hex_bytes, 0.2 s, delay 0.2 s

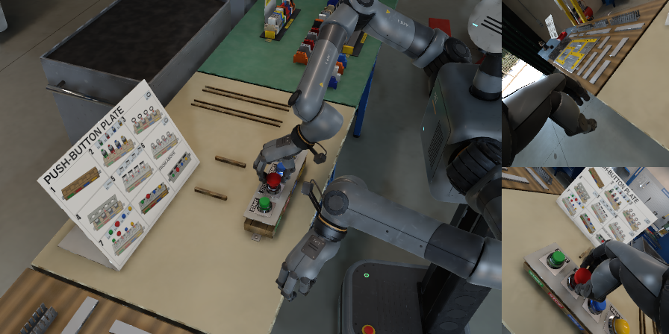R 59 884 848, -4 100 0, -99 -4 11, 32, tips 17 22 123, 26 71 125, 6 71 124, -13 42 57. L 96 844 513, 0 100 0, 68 0 73, 40, tips 17 -19 123, 26 -75 125, 6 -76 124, -13 -41 66. Base. Camera 991, 0 71 71, 100 0 0

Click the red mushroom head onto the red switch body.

7FD80D82980481C800D29800800800800800800800800800800800800800800800800800800953800800800800800800800800800800800800800800800
